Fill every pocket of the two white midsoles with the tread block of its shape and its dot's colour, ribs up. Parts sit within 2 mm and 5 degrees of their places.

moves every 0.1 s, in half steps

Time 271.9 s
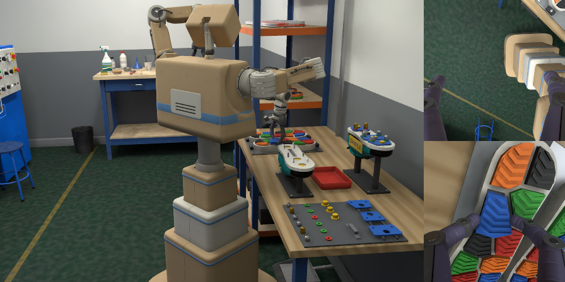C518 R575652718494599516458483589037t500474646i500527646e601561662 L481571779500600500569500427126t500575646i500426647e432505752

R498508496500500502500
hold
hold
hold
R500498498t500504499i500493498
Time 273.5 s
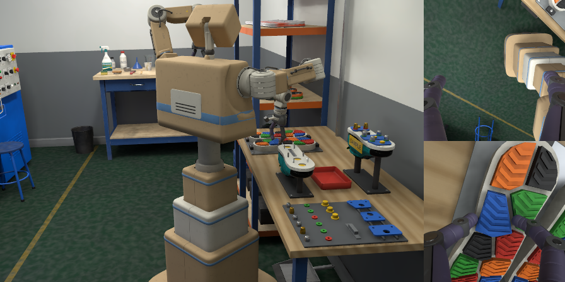C518 R575653718493599515458484589046t500470646i500532646e600562663 L481571779500600500569500427126t500575646i500426647e432505752

R498488500481500491500t500499499i500500501
R498486502479500490500t500499500i500499500
R498488500483500493500t500499500
R498494498492500497500
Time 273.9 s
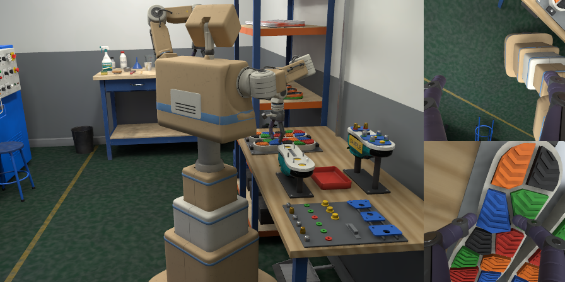C518 R575651719499600502458498591047t500469646i500532647e592559671 L481571779500600500569500427126t500575646i500426647e432505752

Ri500499500
hold
hold
R500494498t500512500i500488500
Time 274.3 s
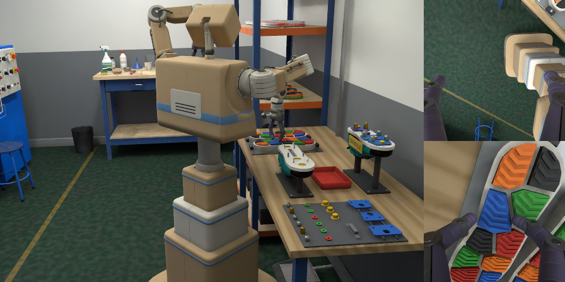C518 R575651718500600500458500591046t500469646i500531647e591559672 L481571779500600500569500427126t500575646i500426647e432505752

R500490498i500488500
R500492498t500513500i500487500
Rt500504499i500493498
R498498498t500505498i500491497
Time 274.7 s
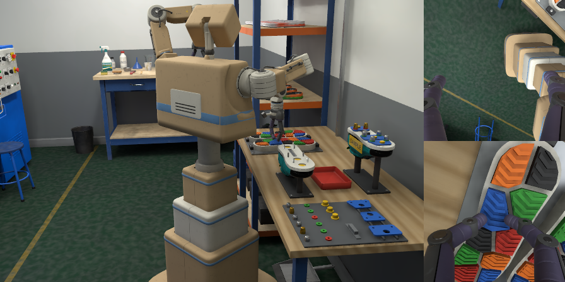C518 R575650719500600500458500591022t500482646i500521647e591558672 L481571779500600500569500427126t500575646i500426647e432505752

Rt500503498
R500500498t500502499
hold
hold
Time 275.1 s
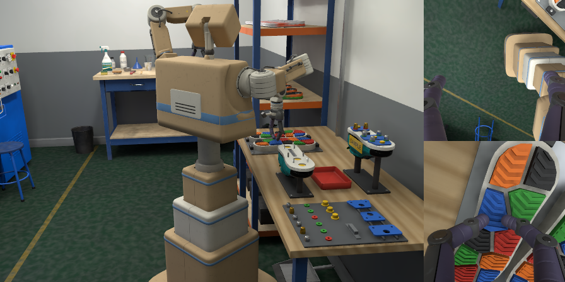C518 R575650719500600500458500591015t500485644i500517646e591558672 L481571779500600500569500427126t500575646i500426647e432505752

R502502496
R502510496
R500518496
R496514496t500503500i500495499
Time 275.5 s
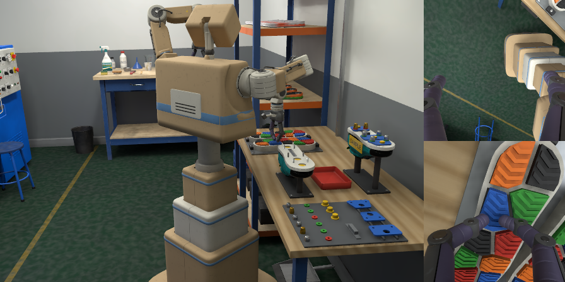C518 R575652719500600500458500591011t500485644i500513644e590560672 L481571779500600500569500427126t500575646i500426647e432505752

R494510494t500504499i500495499
R498514498t500505499i500494499
R500516502t500505499i500494498
R500518502t500505499i500495498
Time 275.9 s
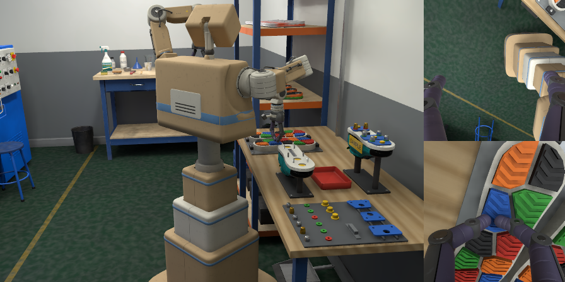C518 R575653719500600499458501591004t500487643i500508643e590560673 L481571779500600500569500427126t500575646i500426647e432505752

R496520502t500506499i500495498
R494520502t500506499i500496498
Rt500506500i500495499
Rt500507500i500495498
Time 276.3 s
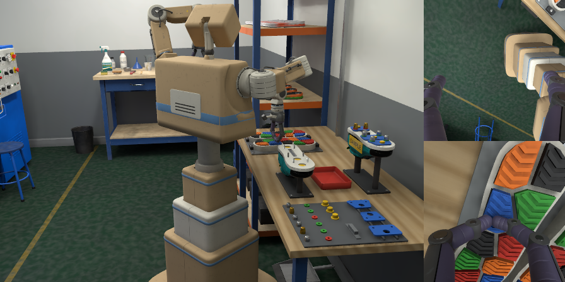C518 R576653718501600498458502591000t500490641i500503642e590561673 L481571779500600500569500427126t500575646i500426647e433505752

Rt500506500i500496498
R494516506t500505500i500497499
R494498506t500499502i500505501
R494480504t500487504i500518504e502482496
R496478500t500479504i500527505
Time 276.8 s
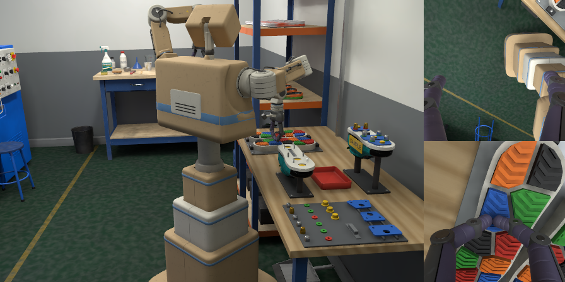C518 R575652719500600499458501591006t500487644i500509643e590559673 L481571779500600500569500427126t500575646i500426647e433505752

Rt500481502i500523503
R498496494
Ri500506500
hold
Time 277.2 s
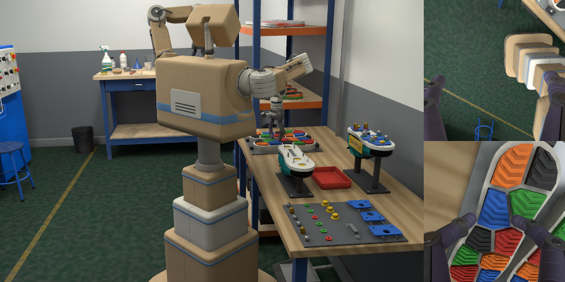C518 R575650719500600500458500591046t500468646i500531646e590558672 L481571779500600500569500427126t500575646i500426647e432505752

hold
R498496496
hold
hold
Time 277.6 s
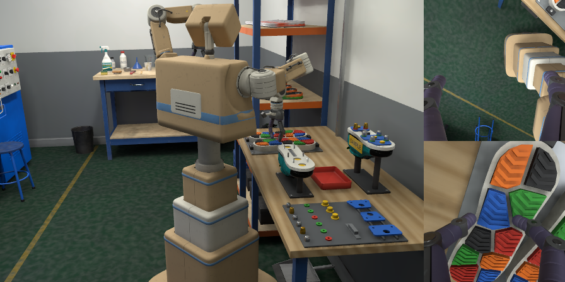C518 R574650719500600500458500591047t500468646i500532646e590558672 L481571779500600500569500427126t500575646i500426647e432505752

hold
R500498496500490500500t500512500i500489500
R498498496500480500500
R494496496502474500500t500512500i500488500
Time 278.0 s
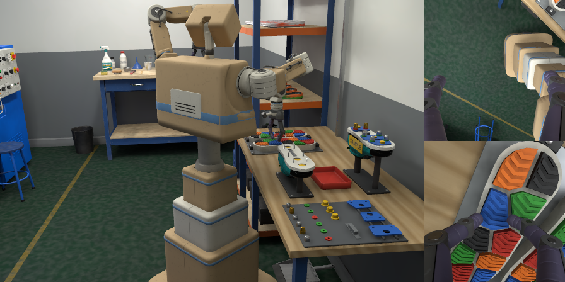C518 R574650719500600500449500586028t500478646i500523646e590557672 L481571779500600500569500427126t500575646i500426647e432505752

R494496494502474500500t500505500i500490500
R496498494500474500500t500505500i500495500
R498500494500474500500t500504500i500495500
R496500496500474500500t500507498i500492497
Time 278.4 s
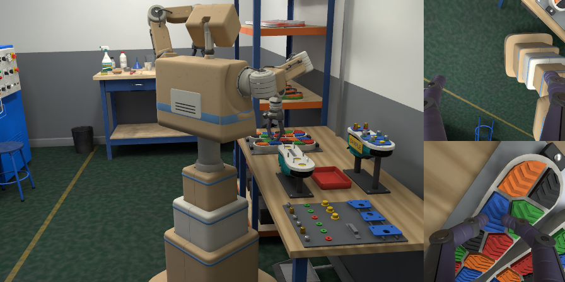C518 R573650718500600500433500574014t500485646i500515646e590556672 L481571779500600500569500427126t500575646i500426647e432505752

R496500496500476500500t500501500i500499500
R498502496500486500500i500500501
R498502496
R500504496
